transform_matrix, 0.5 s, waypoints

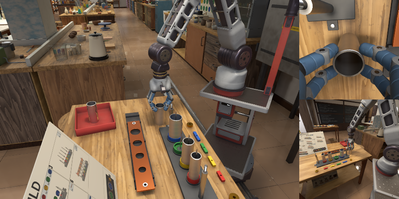R 668 -202 96, 0 0 -100, 69 -73 0, 29, tips 19 -22 147, 18 22 147, -18 23 147, -18 -25 146. Base. Camera 1343 219 572, -71 -51 -48, -57 82 -2
matrix: 0.728 0.686 -0.002 0.668 0.686 -0.728 0.001 -0.202 -0.001 -0.002 -1.000 0.096; gripper: 0.029; thumb: 0.019 -0.022 0.147; index: 0.018 0.022 0.147; middle: -0.018 0.023 0.147; ring: -0.018 -0.025 0.146
base: 0.000 0.000 0.000

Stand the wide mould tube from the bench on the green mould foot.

matrix: 0.728 0.686 -0.002 0.668 0.686 -0.728 0.001 -0.202 -0.001 -0.002 -1.000 0.104; gripper: 0.010; thumb: 0.019 -0.012 0.143; index: 0.018 0.008 0.142; middle: -0.018 0.008 0.142; ring: -0.018 -0.011 0.142
